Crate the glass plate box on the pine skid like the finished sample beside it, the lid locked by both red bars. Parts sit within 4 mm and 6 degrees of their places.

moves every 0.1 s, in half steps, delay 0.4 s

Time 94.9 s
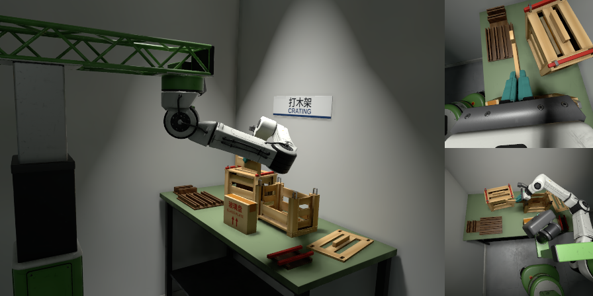C507 R533570640468579553585500553007e554546530

R564516418
R559518426
R543518444
R530514462
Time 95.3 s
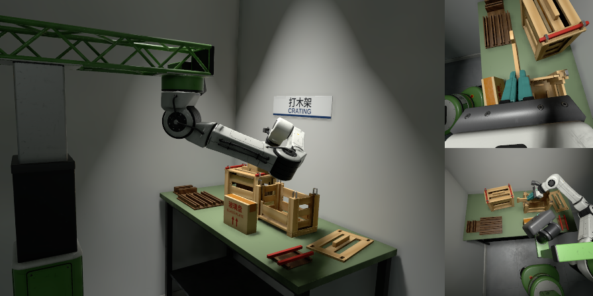C507 R547571622467578553585500553007e553549513

R514506482
R505500493
hold
hold
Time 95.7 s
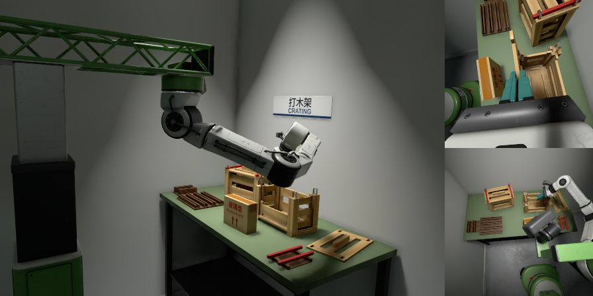C507 R559574606467578553585500553007e551551501

R502512501
R501526503
R501536503
R500538500
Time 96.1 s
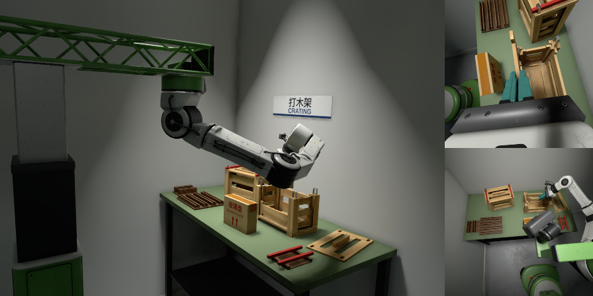C507 R561575604467579553585500553007e550551499

R501532498
R500524500
R500524500e492518503
R500532500
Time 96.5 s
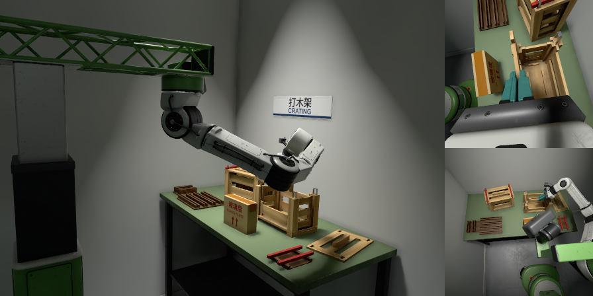C507 R562581604467578553585500553007e549553500

R500546500
R500558500
R500560500
R500552500
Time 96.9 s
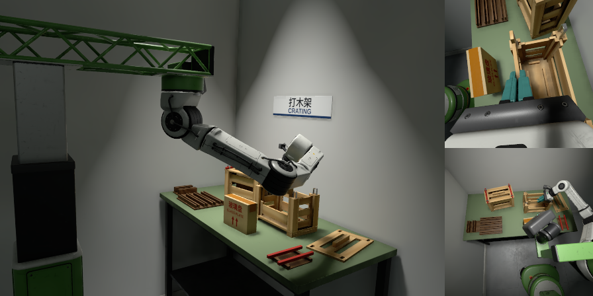C507 R562587604467578553585500553007e547557500

R500536500
R501524498
R501512498
hold
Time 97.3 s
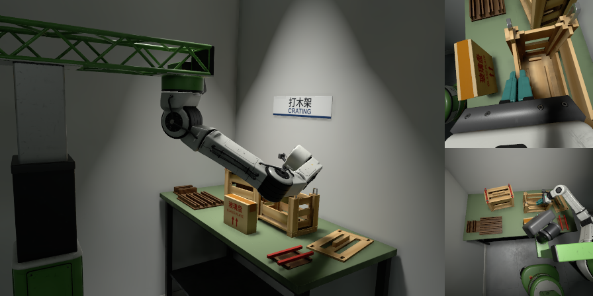C507 R562599604467578553585500553007e544563500

hold
R500500500500500500515
hold
hold
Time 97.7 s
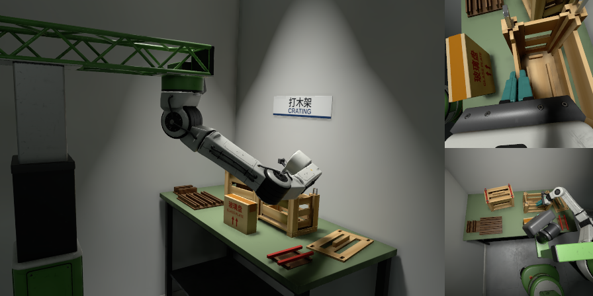C507 R562603604467579552585500553007e543565500

hold
hold
hold
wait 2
R498482499
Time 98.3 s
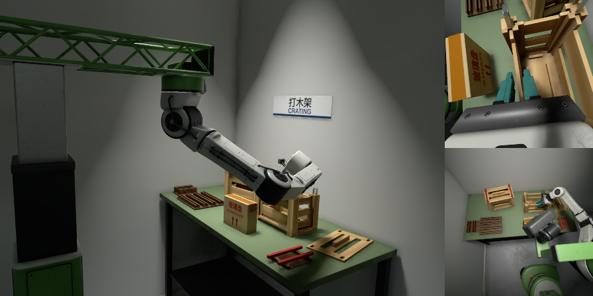C507 R562603604467579552585500553022e543565500

R498460499500500500511
R496436499
R488422498498498499540
R469412492498498499540
R448418486497496497540
R423450478495494496536e499488476
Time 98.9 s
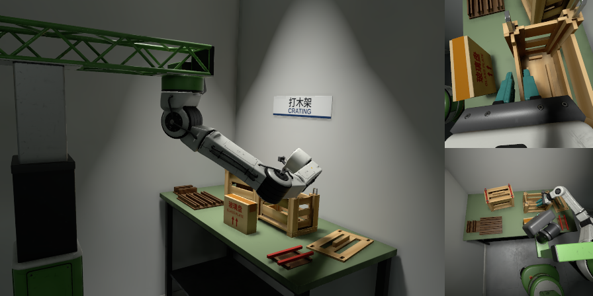C507 R562599604467579553585500553022e544563500

R404488476493494497500e488510476
R402528475493494497500
R409554475494494498500
R421568478495494496500
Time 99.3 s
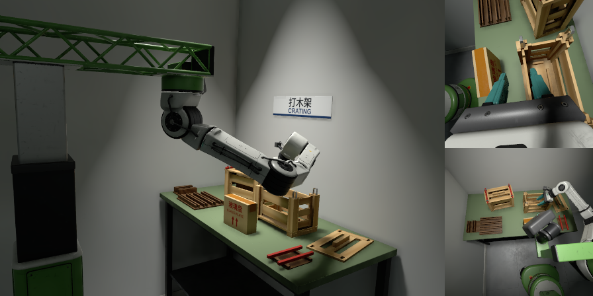C507 R555582602468580551584499554051e547556497

R430568481495494496500
R449554487496496499500
R467536491
R484518496
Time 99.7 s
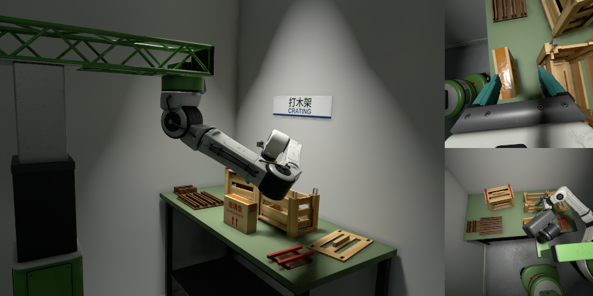C507 R536586597468583546582499558078e543560492

hold
hold
hold
R497512503
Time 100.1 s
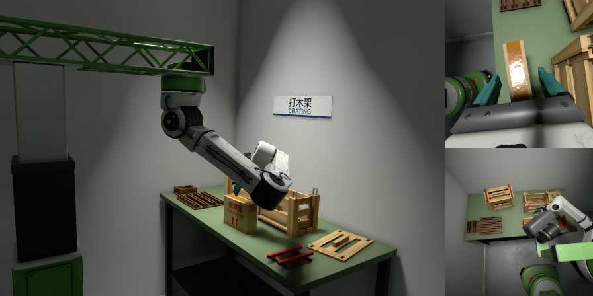C507 R525598594468585543580499560078e538566489

R493526506
R493536508
R495538509
R495534507
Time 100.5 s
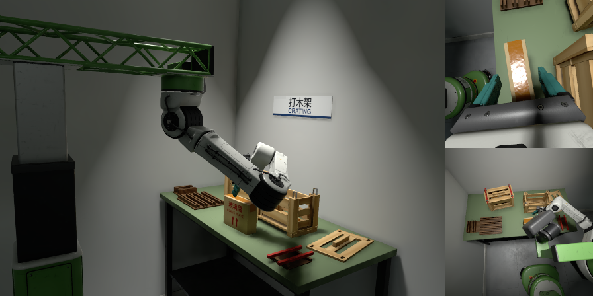C507 R524598594468585543580500560078e538567489

R496524505
R497514503
hold
hold
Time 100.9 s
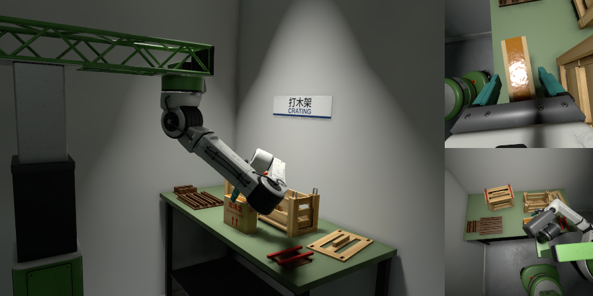C507 R523606596468585543580500560078e536570489

R500498500498500499492
hold
hold
hold
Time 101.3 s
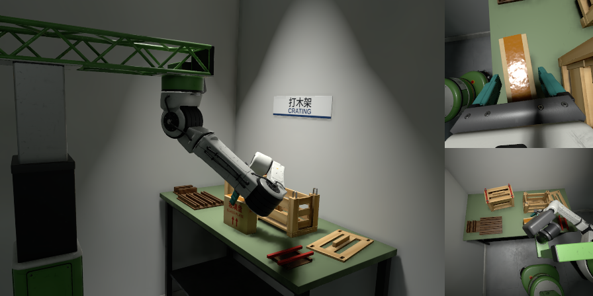C507 R522609597468585543580500560078e535571490

hold
R500500500500500500492
hold
R500500500500500500492
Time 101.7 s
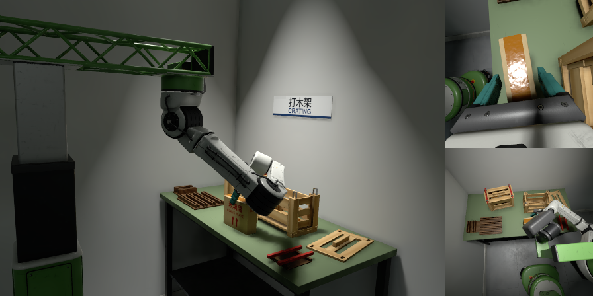C507 R522609597468585542580500560072e535571490

hold
R500498500500500500492
hold
R500498500500500500492
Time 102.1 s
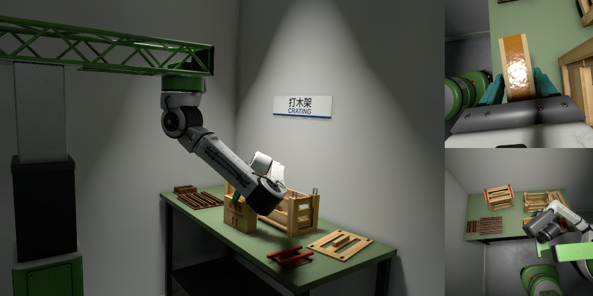C507 R522609597468585542580500560058e535571490

R500496500
R500486500e499502502
R500472500
R498456499
R501444498502500501500
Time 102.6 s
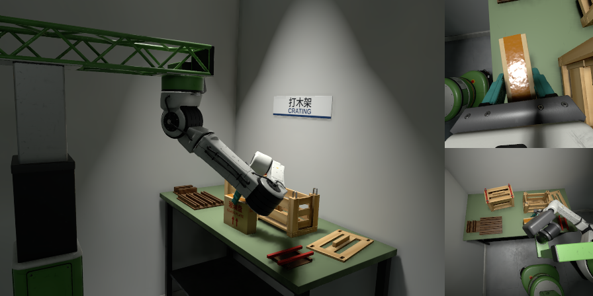C507 R522609597468585542580500560055e535571490

R500448500
R500462500
R498480499
hold
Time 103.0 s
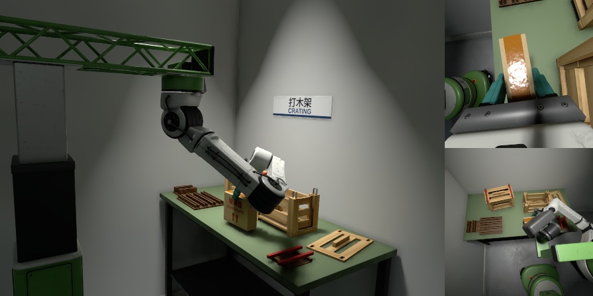C507 R522603597468585542580500560055e537569491

hold
hold
R508482501
R516464504
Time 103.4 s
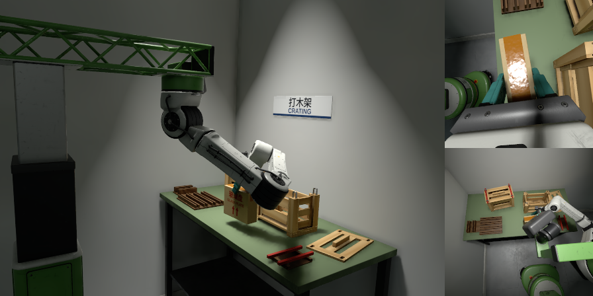C507 R522596597468585542580500560055e539566492

R526440506
R533422509
R541410510500502500500
R543404510
R545402511503502499500e531446521
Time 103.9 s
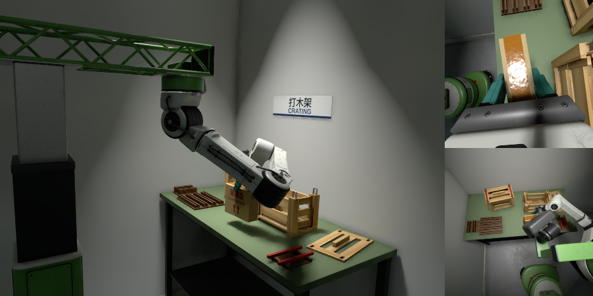C507 R524593597468585542580500560055e541564492

R545402511503504499500
R549406513
R557412514
R571430517502502501500
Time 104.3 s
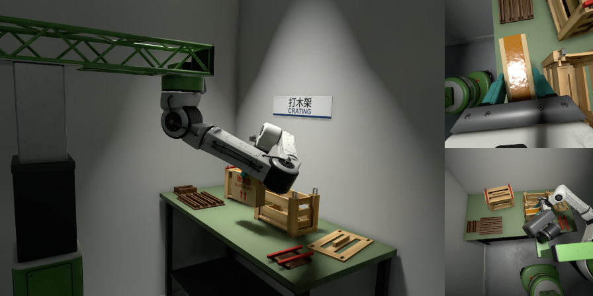C507 R532576599468585542580501559055e549553496

R582450521502504501500
R592480523500506500500
R596504524501506498500
R595518522
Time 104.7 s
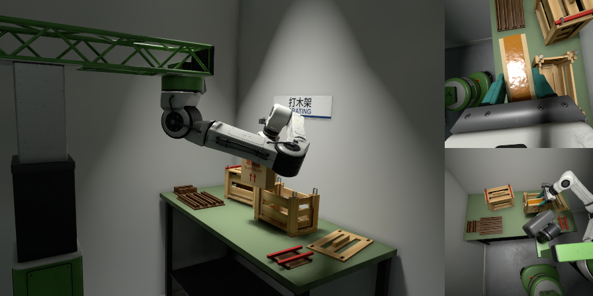C507 R543557601469585543581500558055e554540501

R584518520500504500500
R563514514500504500500
R541510510
R522506504
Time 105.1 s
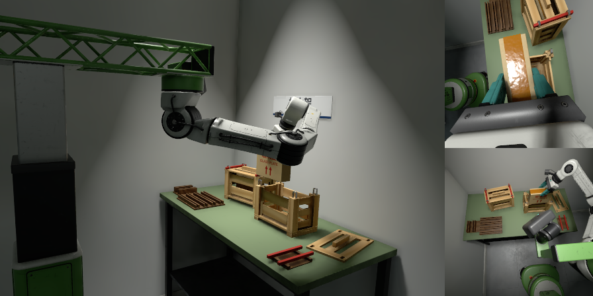C507 R561552606471585544583500556055e557534507

hold
hold
hold
R498510499
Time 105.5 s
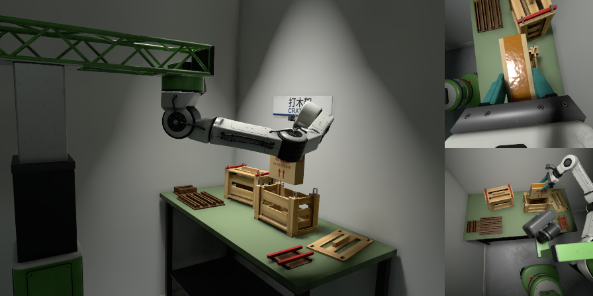C507 R575556609471585545584500554055e558532513

R498526499
R499546497
R501558498
R501572498
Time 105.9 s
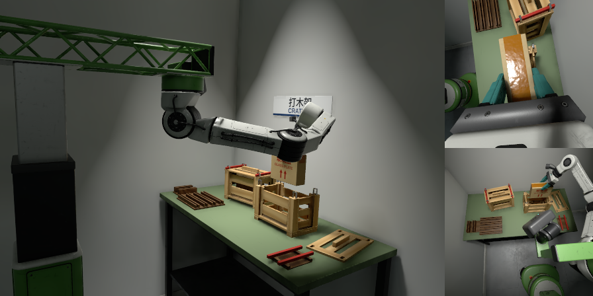C507 R576556610472585545584500554055e558532513

R500582500
R498588499
R498586499
R499578497
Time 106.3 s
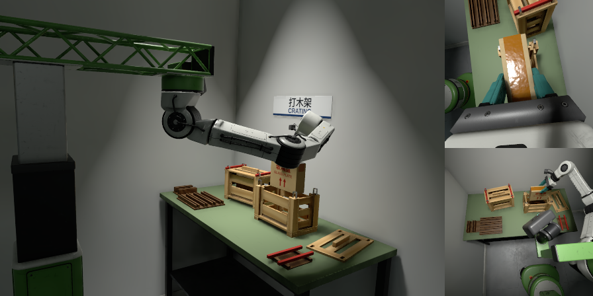C507 R576568610472585545584500554055e557537512

R501570498
R501554498
R498540499
R501526498
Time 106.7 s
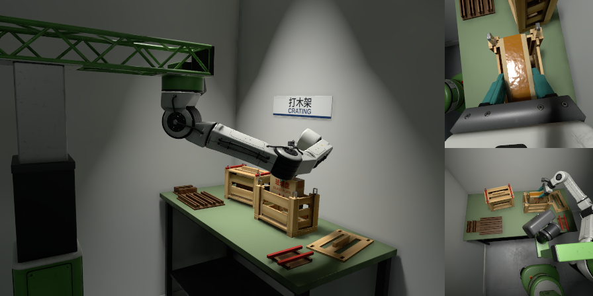C507 R576587610472585545584500554055e554547512

R500522500
R500516500
R500512500
R501504498
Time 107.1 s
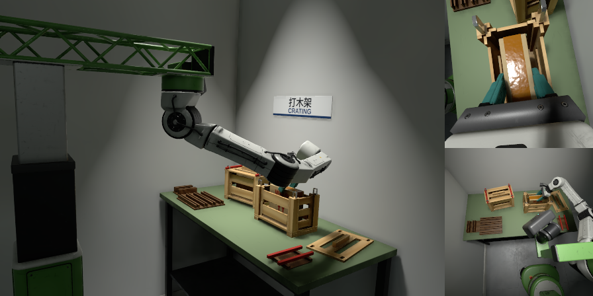C507 R576598610472585545584500554055e551553512

hold
hold
R498500499500500500516
hold
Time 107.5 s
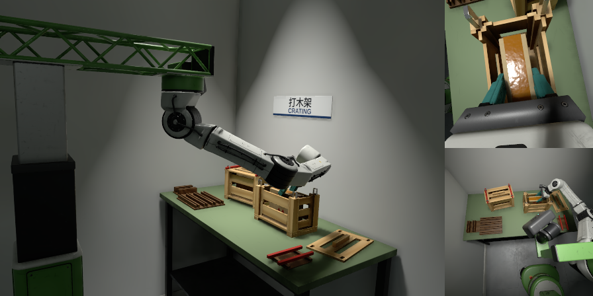C507 R576602610472585545584500554055e551555513

hold
hold
R500500500
hold
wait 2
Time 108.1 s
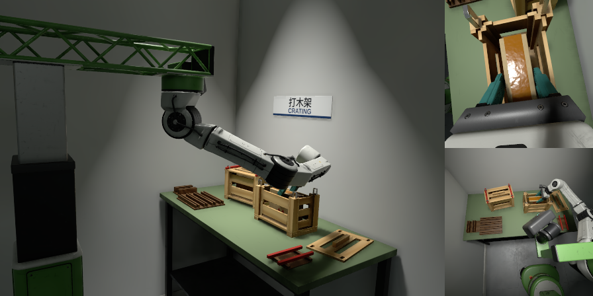C507 R576602610472585545584500554066e550555512

R500480500e500500500
R501456498e503490497
R505428493502504501500e511474489
R511410487502512501496
R525412473502522501500
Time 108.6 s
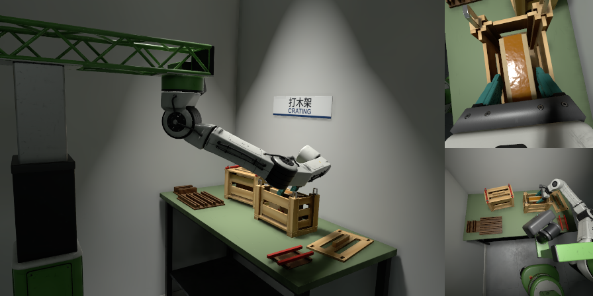C507 R576602610472585545584500554071e550555513

R535424460502530501490
R542448452502536501500
R546472449502538501484
R548490448502538501500
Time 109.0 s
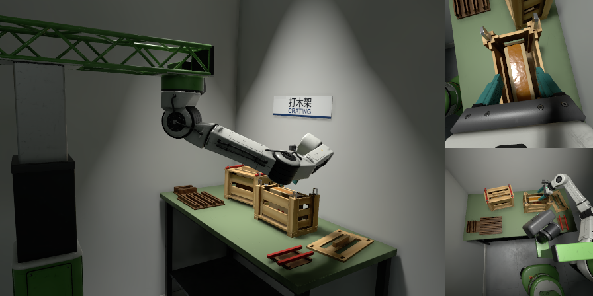C507 R578587608474584547587499549071e552551510

R551496447502540501492
R549498446504540501500
R549500446504540501494
R549500446503540499500
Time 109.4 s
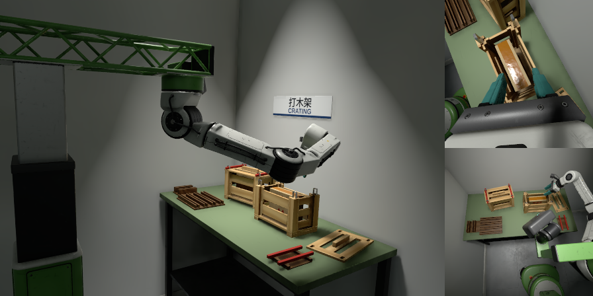C507 R587577598487584553597499524055e552547500

R549502446501540498495
R548512443503540499500
R547524445503540499497
R549546446503538499500
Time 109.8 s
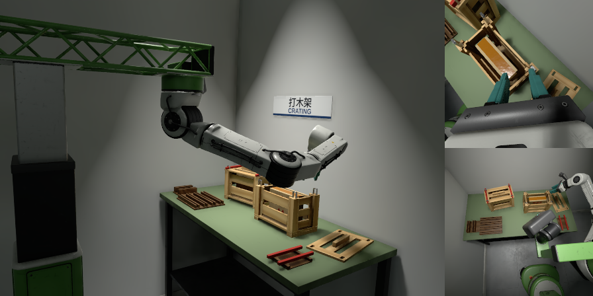C507 R597577586503582556600500495042e548548490

R546566447503538499500e470540482
R540586451501534498500e468550490
R536598458501530498500
R533604459500528500500
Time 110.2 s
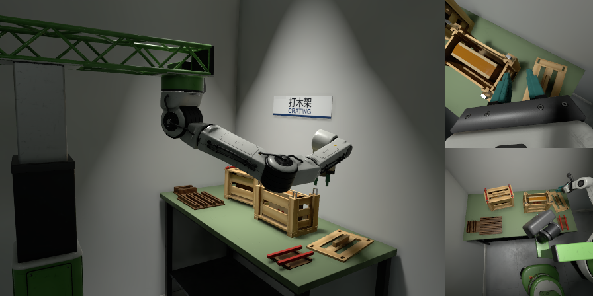C507 R608581575520581555594499467034e544549482

R532604461501526498500
R530600462501524498500
R528592466501524498500
R522570472501520498500
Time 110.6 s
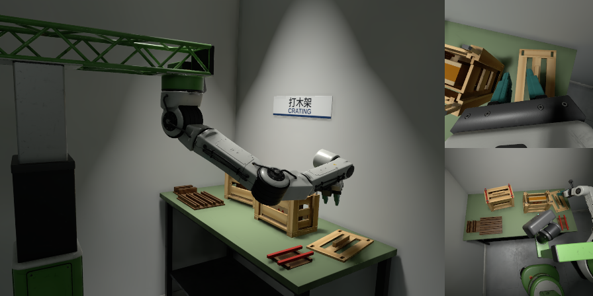C507 R616600565533581549584500445034e538559479

R514546482500512500500
R506522490500506500500
hold
hold
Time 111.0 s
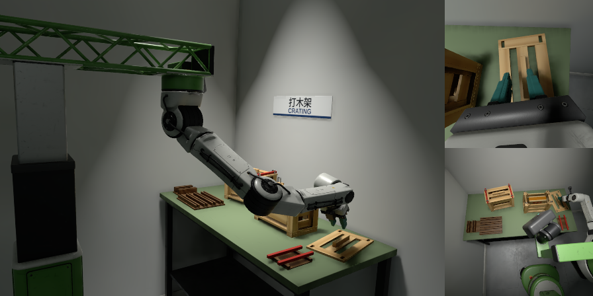C507 R622620557541580543573499431034e533568481

hold
hold
R502512505
R505526508
R507534509
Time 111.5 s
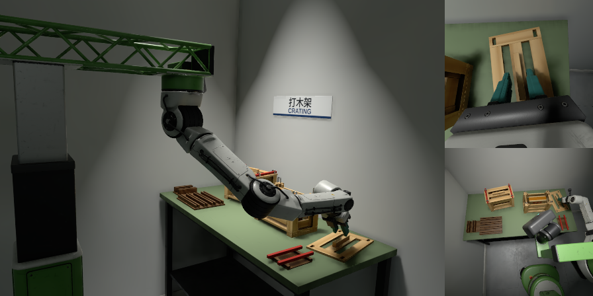C507 R624625555543580542570499428034e532570482

R507534509
R508530507
R504524506
R504512501
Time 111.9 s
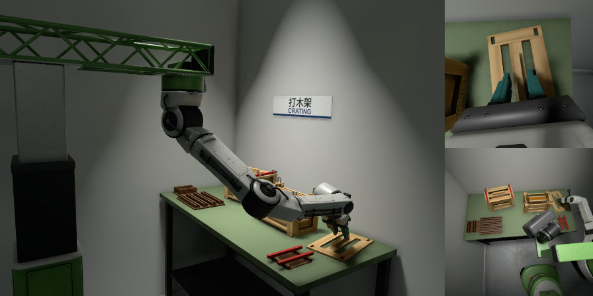C507 R624628557543580542570500428034e532571484

R500504500
R500500500
R499500502500500500467
hold
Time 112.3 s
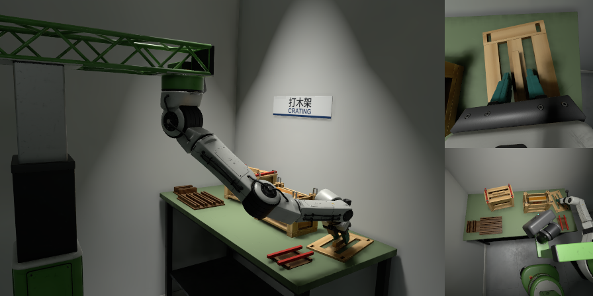C507 R626634558543580542570499429034e533572488

hold
hold
hold
hold
hold
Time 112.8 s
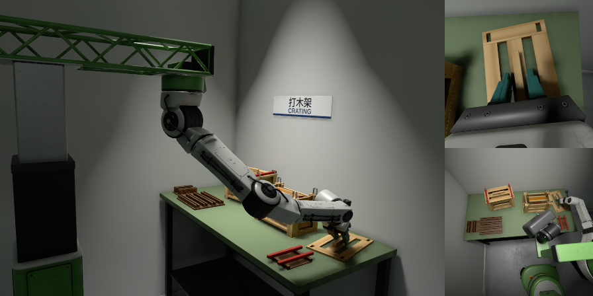C507 R626634558543580542570499428034e533572488

hold
R498498499
R500486500
R500472500
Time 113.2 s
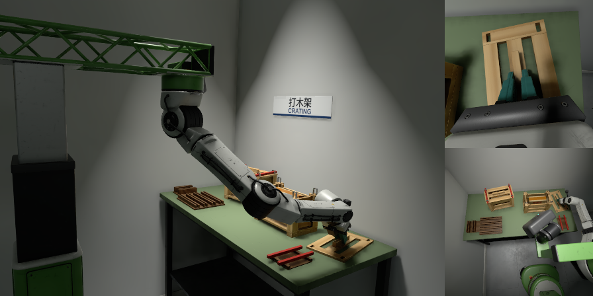C507 R626634558543580542570499428016e533572488

R501456498
R501448498
R501454498
R500466500
R500482500
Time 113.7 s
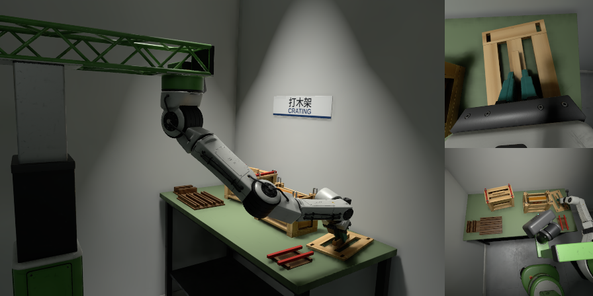C507 R626632558543580541570500428016e533571487

hold
R497498501
hold
hold
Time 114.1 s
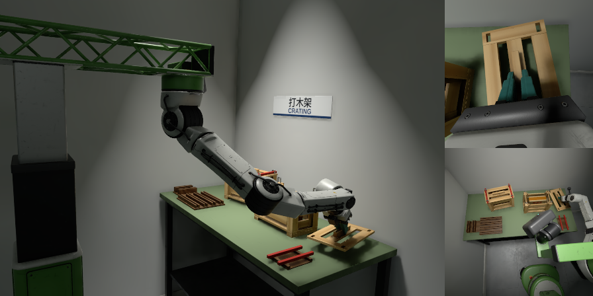C507 R626623558543580541570499428016e534568484

R497482503500498500500
R495458507500496500500
R492430510500492500500
R489408513500490500500
